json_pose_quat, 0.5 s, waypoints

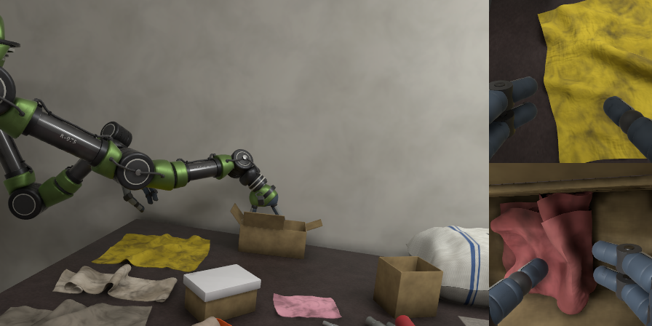R 833 -282 49, 8 -17 -98, -80 58 -17, 37, tips 0 -27 146, 12 26 147, -12 26 147. L 504 -94 121, 51 -35 -79, -72 -67 -17, 54, tips 0 36 146, 12 -35 147, -12 -35 147. Camera 80 -1264 444, 55 83 -14, 84 -54 8
{"right": {"position": [0.833, -0.282, 0.049], "rotation": [0.005, 0.449, -0.888, 0.096], "gripper": 0.037, "thumb": [0.000, -0.027, 0.146], "index": [0.012, 0.026, 0.147], "middle": [-0.012, 0.026, 0.147]}, "left": {"position": [0.504, -0.094, 0.121], "rotation": [0.052, 0.856, -0.400, 0.322], "gripper": 0.054, "thumb": [0.000, 0.036, 0.146], "index": [0.012, -0.035, 0.147], "middle": [-0.012, -0.035, 0.147]}}

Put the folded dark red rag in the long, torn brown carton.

{"right": {"position": [0.838, -0.291, 0.112], "rotation": [0.017, 0.450, -0.886, 0.108], "gripper": 0.048, "thumb": [0.000, -0.036, 0.146], "index": [0.012, 0.035, 0.147], "middle": [-0.012, 0.035, 0.147]}, "left": {"gripper": 0.055, "index": [0.012, -0.036, 0.147], "middle": [-0.012, -0.036, 0.147]}}
